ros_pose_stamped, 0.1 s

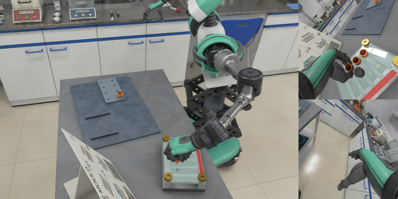R 390 -308 207, 0 0 -100, 100 0 0, 96, tips 15 -12 123, 21 106 124, 4 106 125, -13 107 122, -28 104 102. L 287 734 80, 2 -3 -100, -97 24 -3, 19, tips 15 -29 124, 24 -64 125, 6 -63 125, -10 -41 58, -19 -36 58. Base. Camera 398 1369 844, 0 -79 -61, -100 -2 3
right_pose: {position: {x: 0.3899, y: -0.3083, z: 0.2066}, orientation: {x: 0.707, y: 0.707, z: 0.000, w: 0.000}}
right_gripper: {position: 0.0960}
right_thumb: {thumb_x: 0.0150, thumb_y: -0.0120, thumb_z: 0.1231}
right_index: {index_x: 0.0211, index_y: 0.1056, index_z: 0.1242}
right_middle: {middle_x: 0.0040, middle_y: 0.1063, middle_z: 0.1253}
right_ring: {ring_x: -0.0125, ring_y: 0.1067, ring_z: 0.1216}
right_little: {little_x: -0.0281, little_y: 0.1044, little_z: 0.1022}
left_pose: {position: {x: 0.2870, y: 0.7336, z: 0.0803}, orientation: {x: -0.616, y: 0.787, z: -0.017, w: 0.001}}
left_gripper: {position: 0.0192}
left_thumb: {thumb_x: 0.0145, thumb_y: -0.0289, thumb_z: 0.1237}
left_index: {index_x: 0.0242, index_y: -0.0637, index_z: 0.1254}
left_middle: {middle_x: 0.0061, middle_y: -0.0626, middle_z: 0.1247}
left_ring: {ring_x: -0.0096, ring_y: -0.0409, ring_z: 0.0585}
left_little: {little_x: -0.0194, little_y: -0.0357, little_z: 0.0581}
base: {forward: 0.0000, left: 0.0000, turn_left: 0.000}

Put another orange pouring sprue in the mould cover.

right_pose: {position: {x: 0.3898, y: -0.3084, z: 0.2066}, orientation: {x: 0.707, y: 0.707, z: 0.000, w: 0.000}}
left_pose: {position: {x: 0.2863, y: 0.7332, z: 0.0791}, orientation: {x: -0.616, y: 0.788, z: -0.017, w: 0.001}}
left_gripper: {position: 0.0040}
left_thumb: {thumb_x: 0.0166, thumb_y: -0.0414, thumb_z: 0.1208}
left_index: {index_x: 0.0220, index_y: -0.0560, index_z: 0.1233}
left_middle: {middle_x: 0.0060, middle_y: -0.0576, middle_z: 0.1227}
left_ring: {ring_x: -0.0097, ring_y: -0.0410, ring_z: 0.0580}
left_little: {little_x: -0.0188, little_y: -0.0357, little_z: 0.0584}
